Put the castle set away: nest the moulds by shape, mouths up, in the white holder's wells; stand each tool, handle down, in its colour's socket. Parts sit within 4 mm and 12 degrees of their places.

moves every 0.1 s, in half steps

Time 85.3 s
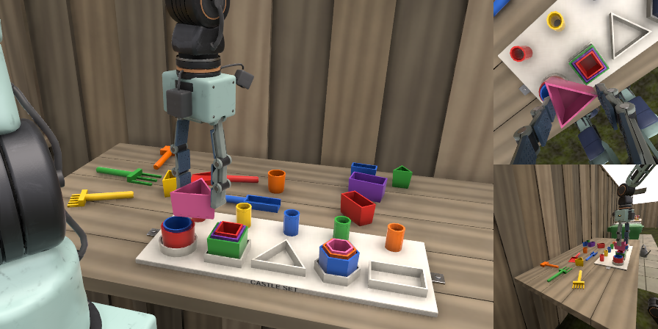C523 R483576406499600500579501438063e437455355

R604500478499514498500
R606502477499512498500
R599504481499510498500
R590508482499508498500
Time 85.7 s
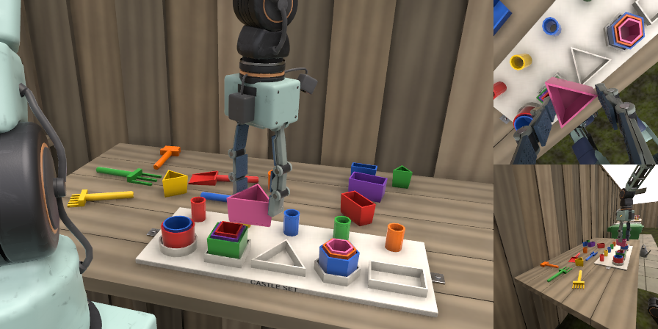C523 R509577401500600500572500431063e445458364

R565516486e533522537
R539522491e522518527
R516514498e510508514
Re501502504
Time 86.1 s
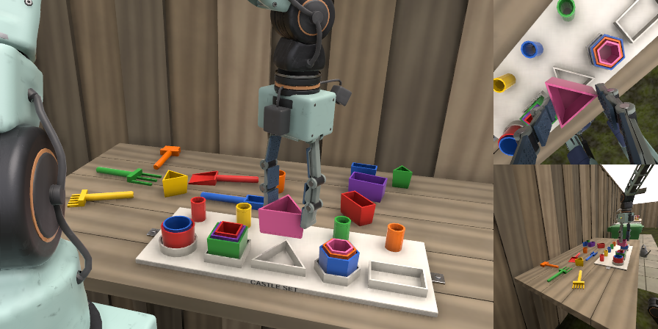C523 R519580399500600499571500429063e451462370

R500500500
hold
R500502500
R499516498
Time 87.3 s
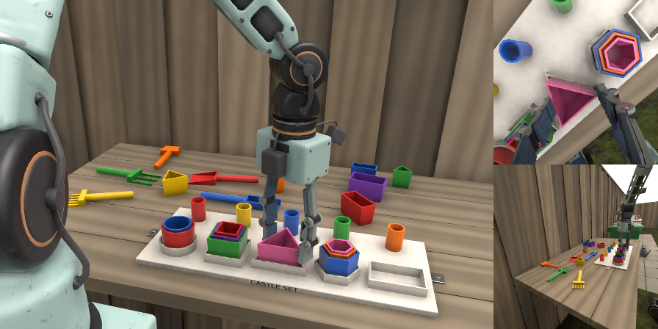C523 R518596398500600500570500429063e456467378

R500502500500500500510
hold
hold
hold
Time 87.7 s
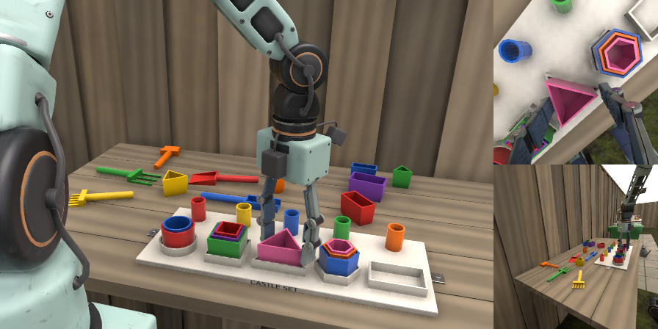C523 R518596398500600500570500429073e456467378

hold
hold
R500480500e490494492
R499458502e481486484
R498448517
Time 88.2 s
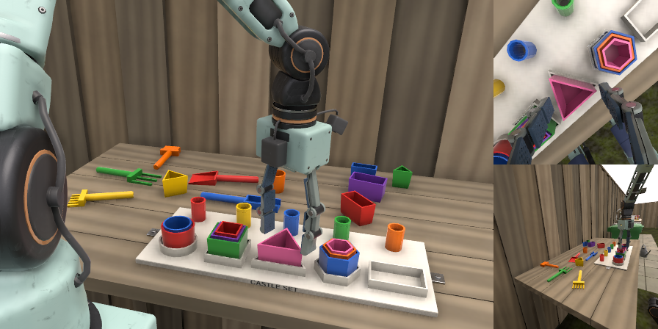C523 R518590399500600501570500429073e454465376

R501454535500496500483
R501468566500492500500
R502482593500490500500
R502494605500488500500
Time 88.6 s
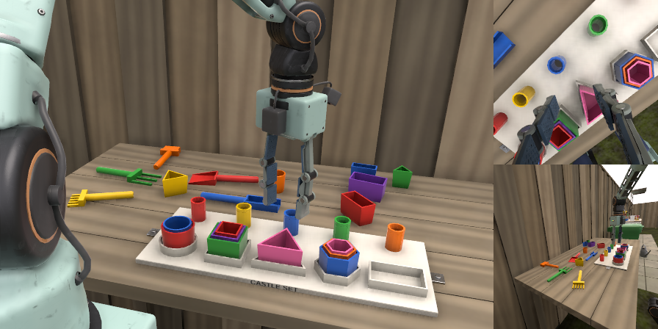C523 R518584415500600500574500433056e452467378

R502500607500486500500e504544551
R502500607500486500500e506550552
R502500607500486500500e511550549
R502500605502486499500e516548543
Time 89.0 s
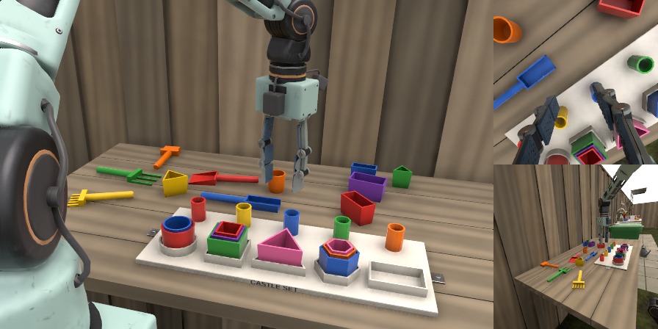C523 R519584438500600499581499441056e453477389

R500500608502486499500e522552542
R501500610502486501500e528558540
R502500607502486501500e531564539
R503504603502488499500
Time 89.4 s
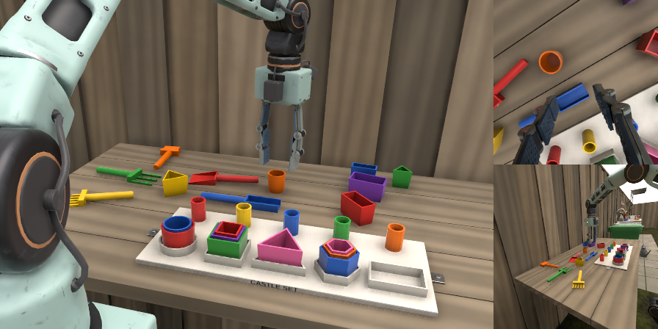C523 R519584458500600499586500449056e459491399

R503510595502490499500
R502518568
R503522541
R501514518
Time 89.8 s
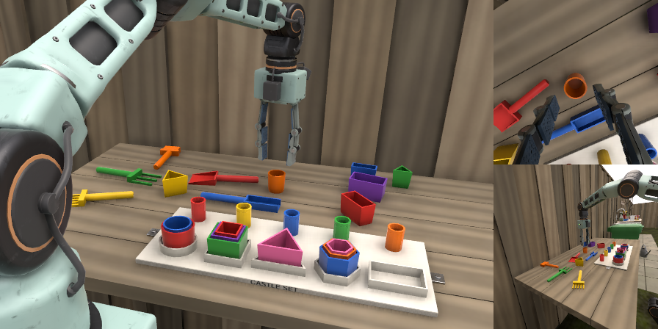C523 R519588473500600499588500453056e467504404

hold
R501498502
hold
hold
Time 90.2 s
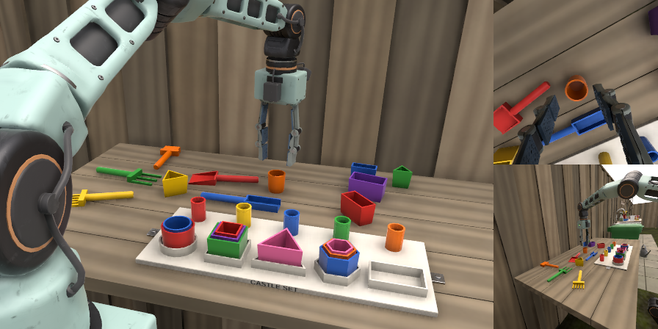C523 R519588474500600500588500453056e467505404

R502512499500496500500
R501526498500494500500
R499532498500494500500
R498528501501496498500
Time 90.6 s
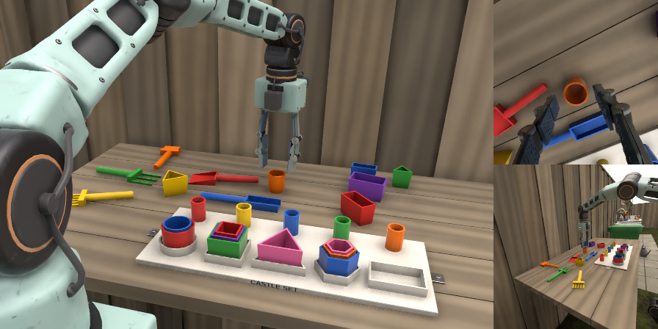C523 R519593474500600500590500456056e467506405

R500522500
R500516500500500500500
hold
hold
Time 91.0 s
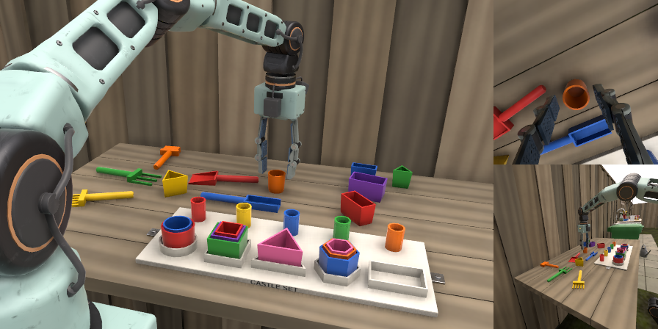C523 R519596474500600500590500456056e467507405

R500500500500500500480
hold
hold
hold
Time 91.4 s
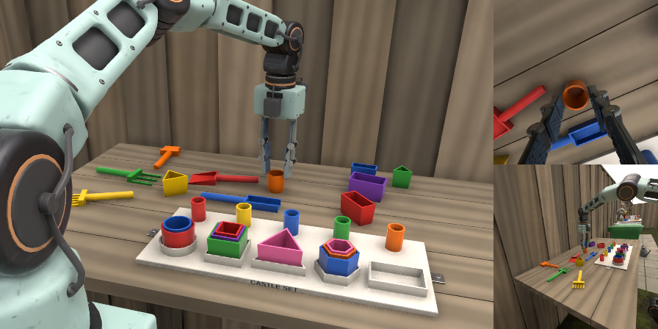C523 R519596474500600500590500456039e467507405

hold
hold
R500476500500500500494
R499450498
R492424488500498500500
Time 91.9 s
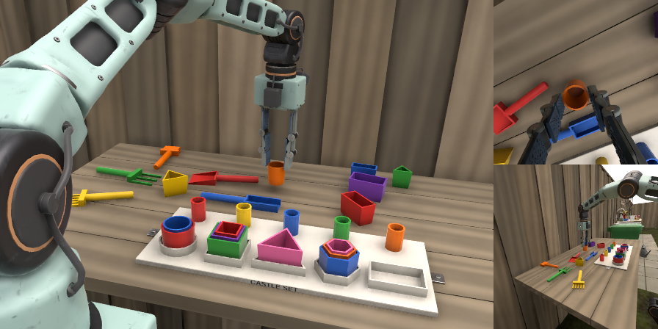C523 R519589473500600500590500456039e467505404

R481414474500496500500e469440477
R462422452500494500500e445422467
R446444432498492501500e430412457
R437468420498492501500e428414447
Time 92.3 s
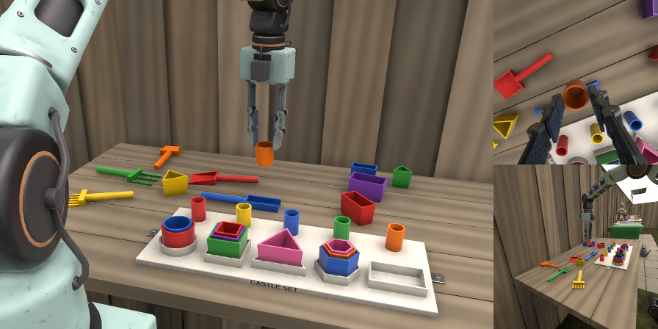C523 R512575464500600501592500460039e456488397

R433484413498492501500
R430496409498492501500
R429500407496492501500
R430502409496492501500
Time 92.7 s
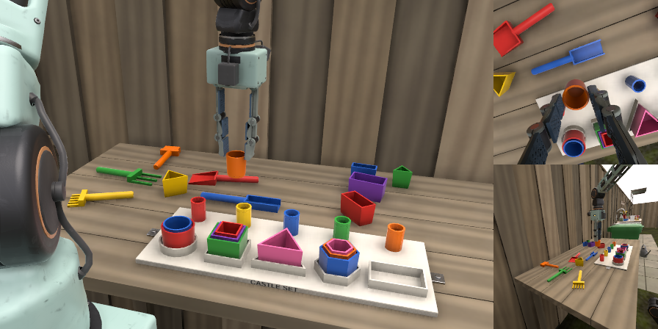C523 R495573443500600501594500466039e443471382

R430502409498492501500e459446424
R432500409498492501500
R432502411496492501500
R435504414496494501500
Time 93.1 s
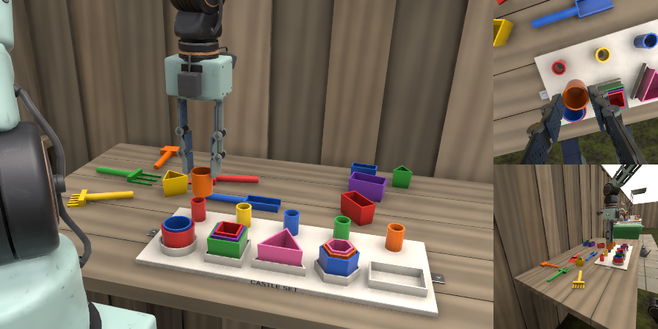C523 R480573423500600501596500472039e436459364

R439510421498496501500
R455516442498496501500
R472522464
R488516485498500501500
